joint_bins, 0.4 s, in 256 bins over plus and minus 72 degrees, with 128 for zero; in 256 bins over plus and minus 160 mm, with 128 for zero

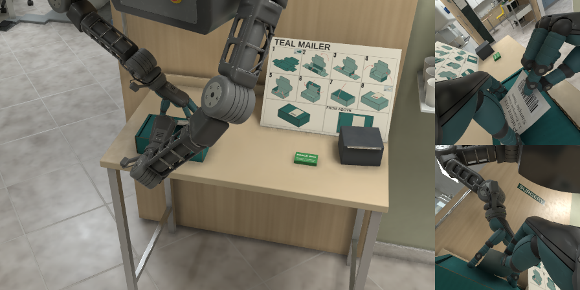R joints -39 6 -64 55 26 94 -38, -22 49 915, 84 33 -42, 43 7 90, 0, tips 15 41 124, 17 50 125, 6 45 63, -10 43 56. L joints 3 53 -97 125 152 39 -139, 40 62 879, 0 -2 -100, -36 93 -2, 96, tips 15 9 124, 21 -102 125, 4 -102 125, -13 -103 122. Torso joints 557. Base. Camera -1040 -827 1807, 67 46 -59, 56 -83 -1

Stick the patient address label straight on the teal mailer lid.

126 130 128 134 128 125 126 0 128 128 128 128 128 128 128 128 128 128 128 128 128 128 128 128 128 128 128 255 128 127 128 128 128 128 128 127 128 128 128 128 128 128 128 128
